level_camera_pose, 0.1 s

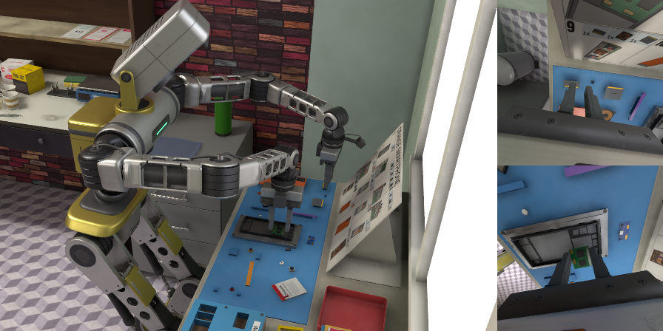R 105 952 1214, -3 99 -17, 98 0 -21, 35. L 272 939 1449, 0 100 0, -33 0 -94, 17. Base. Camera 994, 1 53 85, 100 -2 0
R526738554497599483598500479035 L568735612500600500467500406017 B500500500

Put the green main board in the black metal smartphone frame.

R528738555500600498597500476034
